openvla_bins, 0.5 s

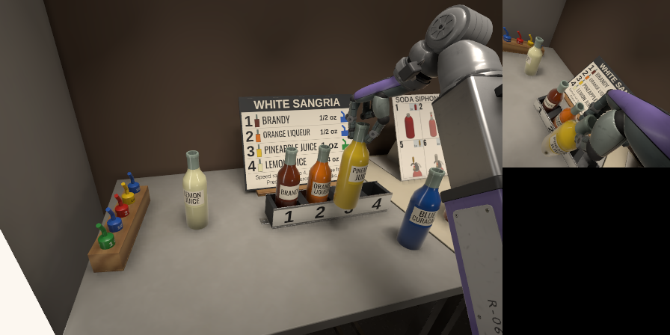R 238 -70 584, -3 89 46, -58 -39 71, 19, tips 15 30 122, 23 65 123, 6 64 122, -8 29 64, -17 31 56. Base. Camera 466, 3 -88 -46

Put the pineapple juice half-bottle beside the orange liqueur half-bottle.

145 106 178 127 168 150 12 129 129 128 128 128 128 128 128 128 128 128 128 128 128 128 128 128 128
